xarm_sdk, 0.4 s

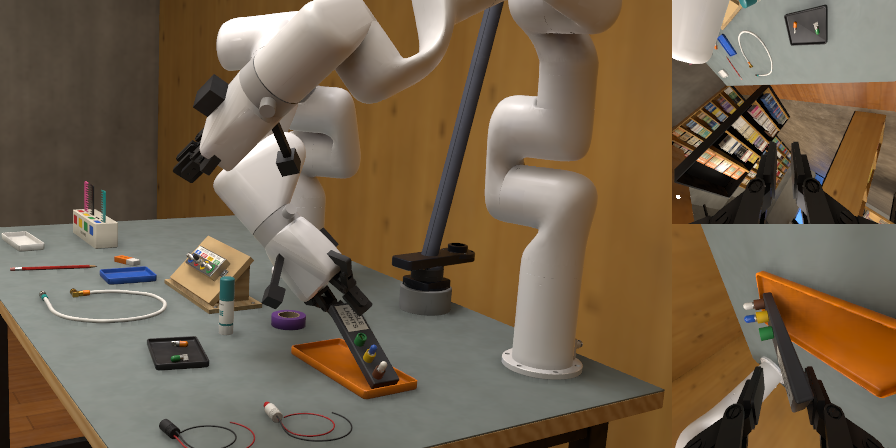R 338 173 97, -40 62 -67, -7 -76 -65, 42. L 594 151 324, 21 -74 -63, 52 63 -57, 15. Camera 1127 1117 454, -61 -77 -18, -79 62 5
right.set_servo_cartesian([337.5, 172.6, 96.6, -136.0, 20.3, 13.4])
right.set_gripper_position(403)
left.set_servo_cartesian([593.5, 150.6, 324.0, -138.1, 31.5, 165.6])
left.set_gripper_position(143)

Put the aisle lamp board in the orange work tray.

right.set_servo_cartesian([335.1, 147.9, 58.7, -139.8, 21.4, 12.0])
left.set_servo_cartesian([593.5, 150.6, 324.0, -138.2, 31.5, 165.6])
